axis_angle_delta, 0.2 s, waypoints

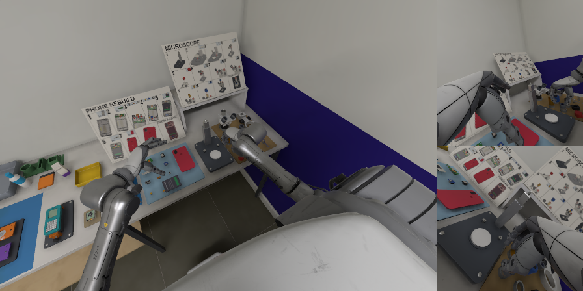R 578 -357 84, 15 -7 -99, 97 21 13, 31, tips 15 27 134, 26 73 136, 6 75 136, -11 43 71. L 552 -31 222, 19 -66 -73, -80 33 -50, 104, tips 9 10 133, 25 -112 135, 7 -113 135, -11 -113 131. Base. Head -29 50. Camera 122 -39 742, 56 -31 -77, -49 -87 0

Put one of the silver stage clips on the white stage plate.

right position: -1.0 -4.7 0.6; rotation: -0.41 -0.90 0.14 7.2; gripper: 2.6; thumb: 0.0 0.3 0.0; index: -0.1 -0.3 0.0; middle: 0.0 -0.4 0.0; ring: 0.0 0.0 0.0
left position: 0.0 0.0 0.0
base: 0.0 0.0 0.0
head: 0.2 0.0
